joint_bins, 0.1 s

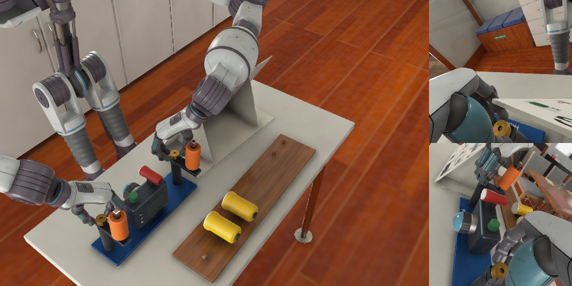R joints 92 82 -113 115 104 -32 -46, 479 -369 153, 0 0 -100, 48 88 0, 25, tips 25 34 153, 34 78 154, 8 82 154. L joints 76 28 -89 101 102 -68 -68, 478 -69 154, 0 1 -100, 68 73 1, 26, tips 21 -34 153, 33 -79 154, 8 -81 154. Torso joints 557. Base. Camera 1124 -718 1080, -43 57 -70, 80 60 0

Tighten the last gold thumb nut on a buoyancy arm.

127 123 131 121 141 112 99 59 128 128 128 128 128 128 128 128 128 128 133 126 136 116 143 156 54 128 128 128 128 128 128 128 128 128 128 128 128 128
